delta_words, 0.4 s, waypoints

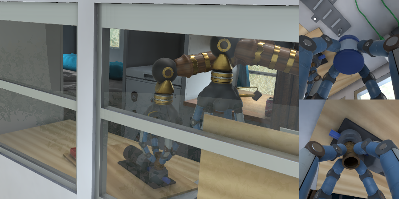R 55 437 1121, 0 100 0, -35 0 94, 28, tips 0 -20 180, 25 0 179, -1 27 179, -23 0 179. L 205 339 988, -1 100 0, 80 0 -61, 49, tips 0 34 178, 34 0 178, 0 -35 178, -34 0 178. Base. Camera 538, 1 22 98, 100 -5 0

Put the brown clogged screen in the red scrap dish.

R left 10 up 48 away 7 close 15t500513494i484500492m501483492r514500493 L right 0 tipaway 0 close 15t500487494i480498491m501519492r519500492 B500500500
